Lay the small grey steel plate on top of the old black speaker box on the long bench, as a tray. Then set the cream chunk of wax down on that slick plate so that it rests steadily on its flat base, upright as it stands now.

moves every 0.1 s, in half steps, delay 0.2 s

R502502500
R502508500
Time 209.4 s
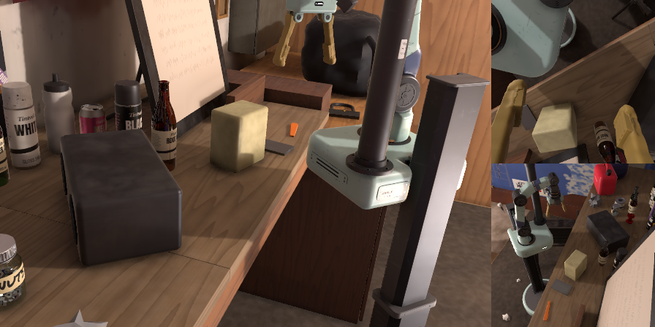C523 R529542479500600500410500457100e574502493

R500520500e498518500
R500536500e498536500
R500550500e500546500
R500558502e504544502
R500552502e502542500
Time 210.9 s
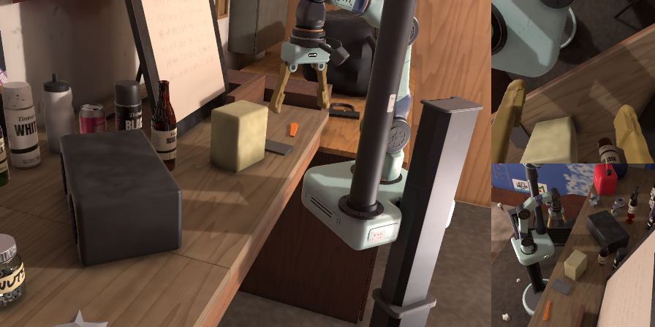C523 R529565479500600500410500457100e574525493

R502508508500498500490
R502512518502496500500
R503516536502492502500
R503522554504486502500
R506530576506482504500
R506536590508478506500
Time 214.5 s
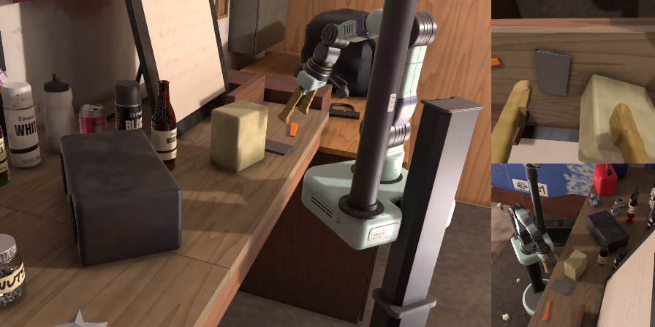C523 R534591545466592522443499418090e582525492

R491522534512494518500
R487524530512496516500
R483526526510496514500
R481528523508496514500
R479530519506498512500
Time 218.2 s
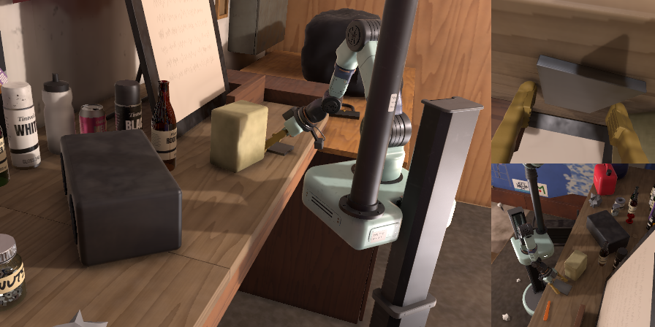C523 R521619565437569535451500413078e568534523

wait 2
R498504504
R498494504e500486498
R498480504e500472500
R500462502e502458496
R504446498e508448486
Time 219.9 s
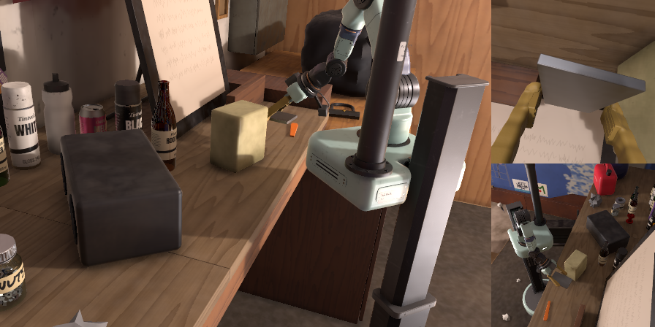C523 R521594565437570535451500413069e568510521

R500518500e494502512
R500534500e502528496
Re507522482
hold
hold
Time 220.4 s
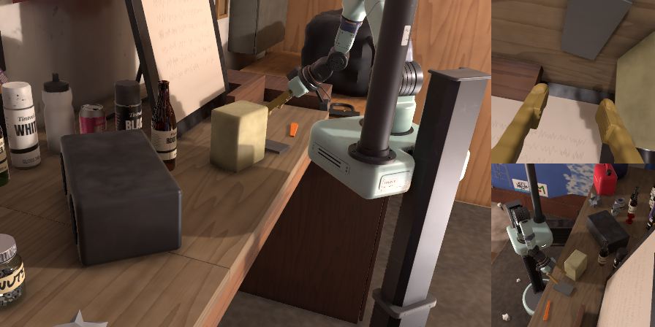C523 R521592565437569535451500413056e568507523

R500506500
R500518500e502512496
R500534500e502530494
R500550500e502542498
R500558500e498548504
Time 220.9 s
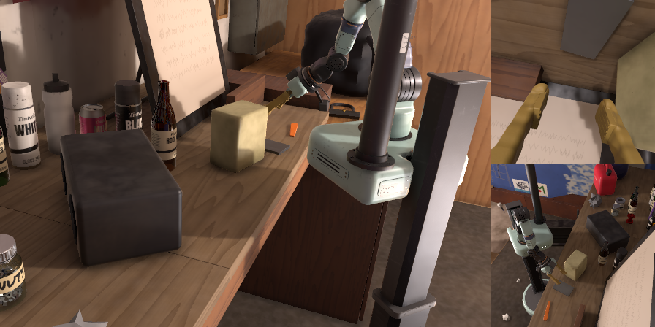C523 R521593565437569535451500413056e568508522

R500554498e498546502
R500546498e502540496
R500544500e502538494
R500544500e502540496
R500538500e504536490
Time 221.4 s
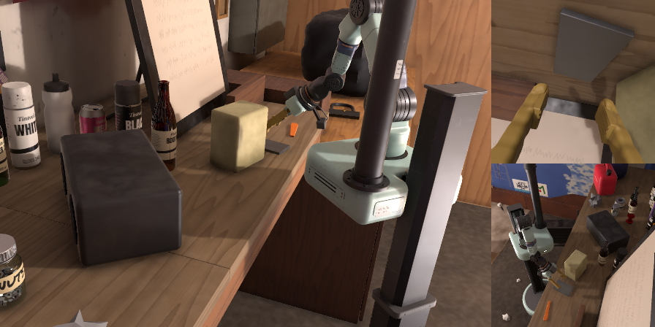C523 R521605565437569535451500413056e568520523

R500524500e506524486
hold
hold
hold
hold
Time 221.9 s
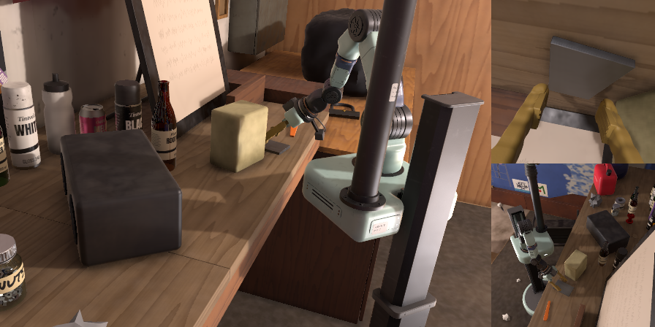C523 R521613565437569535451500413056e568528521

R500504500500500500534
hold
hold
R496504502
R490508504498502498500
R486518506498504498500
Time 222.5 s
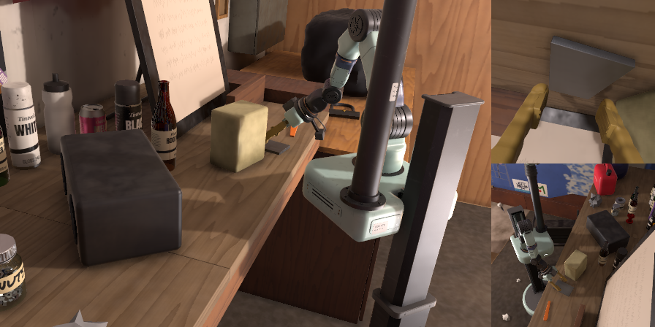C523 R521613565437569535451500413062e568528521

R488528504
R494530502500502498500
R498526502
R500520500
R500514500
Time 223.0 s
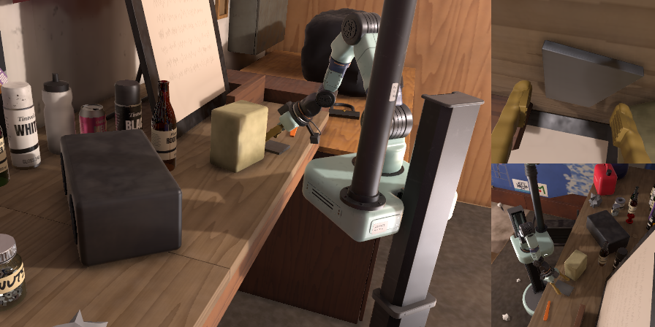C523 R519617566439571536449500414090e565531524

hold
R500506498500500500500
hold
R500506500500500500490
R500506500500500500490
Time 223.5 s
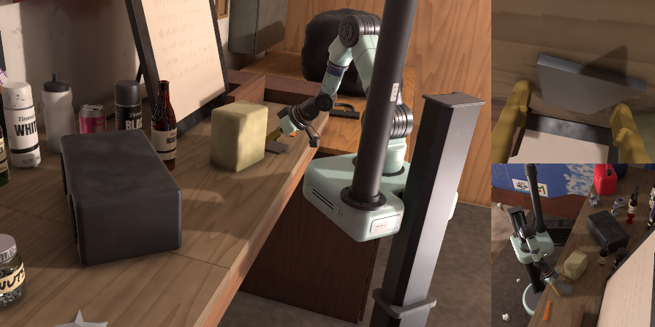C523 R519619566439570536449500414090e564532526

R500506500500500498490
hold
R500506500500500500470
hold
hold
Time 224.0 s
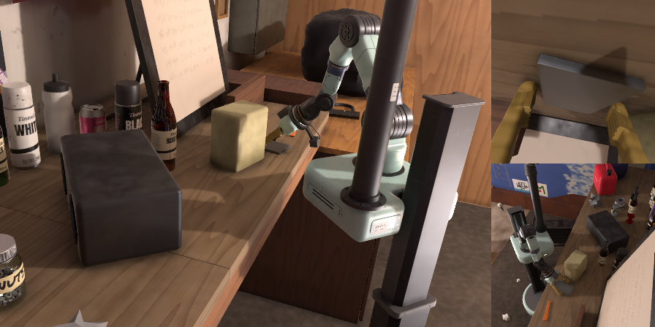C523 R519619566439571536449500414080e564532526

R498508502500500498500
hold
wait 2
R498500502e500490498
R498488502e500478498
R498468502e502462496
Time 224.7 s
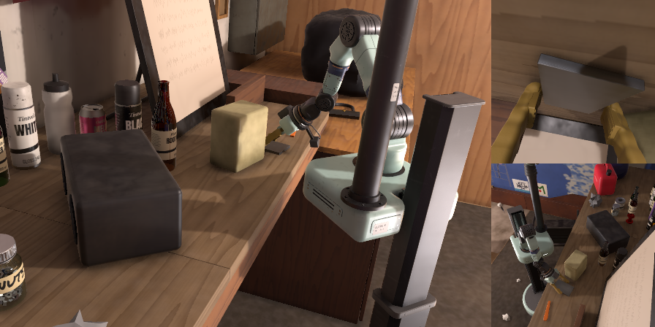C523 R519619566439570536449500414069e564532526

R502452498e506450490
R504442496e508444486
R504446496e506446488
R502456498e504452494
R500462500e502456498
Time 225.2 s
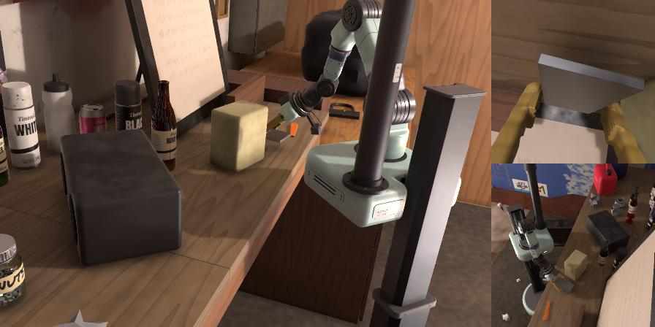C523 R519608566439571536449500414069e565523525

R500458500e502454496
R502456500e502452496
R502456498e502452496
R502458498e502454496
R502462498e502456498
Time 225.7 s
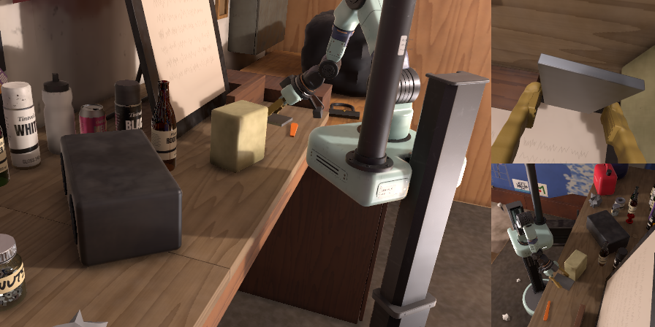C523 R519597566439571536449500414069e565511525

R502472498e498462504
R502486498e498478506
hold
hold
hold
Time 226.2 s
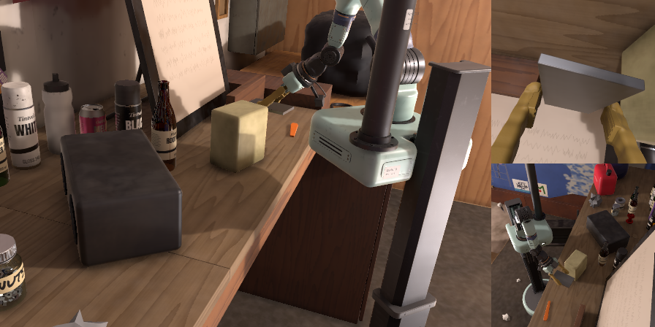C523 R519590566439571536449500414069e564502526

hold
R500490496
R500480494500498500500
R498466488500496500500
R497454480500494500500
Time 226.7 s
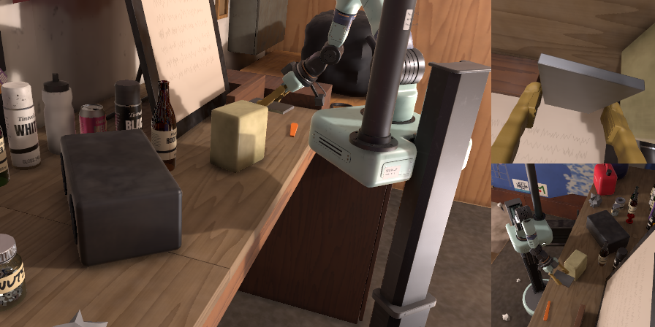C523 R518588566439571536449500414069e564502526

R491442468500490502500
R483436456500488502500
R470438437500484502500
R458446419500478502500
R449456407500474502500
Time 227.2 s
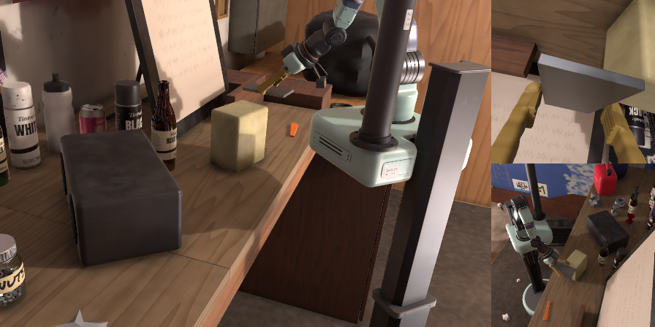C523 R515573557436571530458500409069e570493511

R445464403500474500500
R443472402500472500500
R441476400500470502500
R439480400498470502500
R439484400498472502500
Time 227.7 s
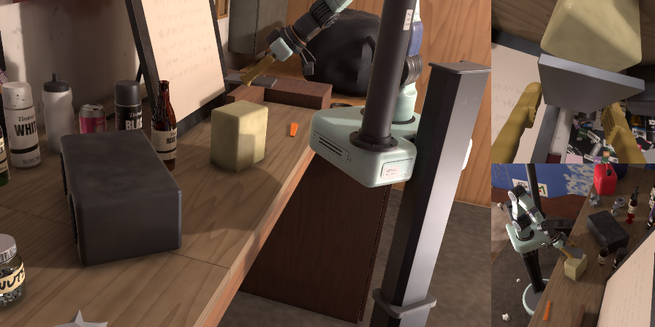C523 R502564534432571517477501403069e573491501

R439488402498472502500
R439488400500470502500
R439492400500472502500
R439494402498472502500
R439500402498474502500
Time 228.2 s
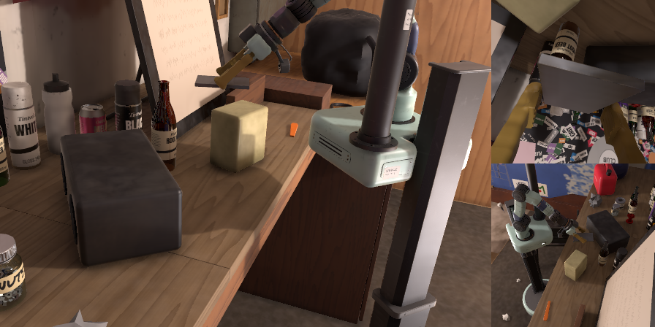C523 R483560506430571498504501400069e567492498

R439504402498476500500
R441510400498478500500
R445518401500480502500
R449526399500482502500
R451530401498484502500
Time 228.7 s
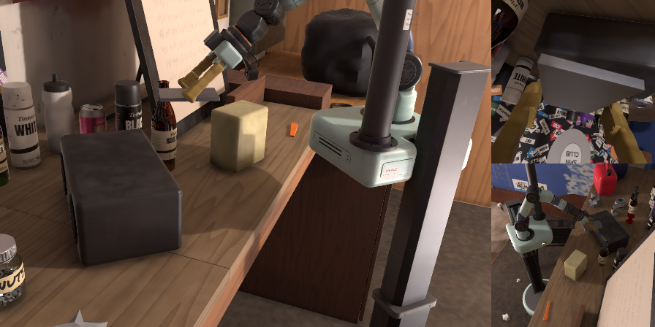C523 R469562483432571484523500403069e555496495

R455536403498486502500
R457542405498488502500
R459546407500488500500
R464548413500490500500
R472548429498494502500
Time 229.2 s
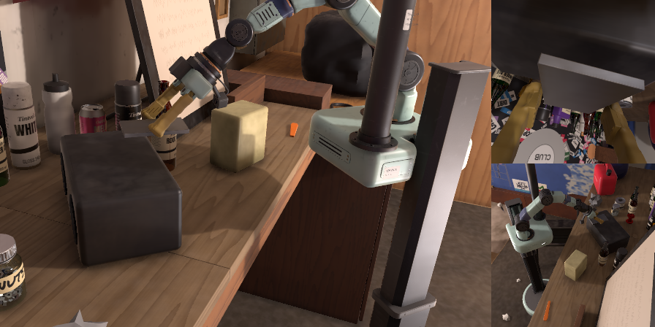C523 R455572458434571476535500406069e541508486

R480542445498496502500
R489534460498496502500
R493528474
R500522486
R504516494
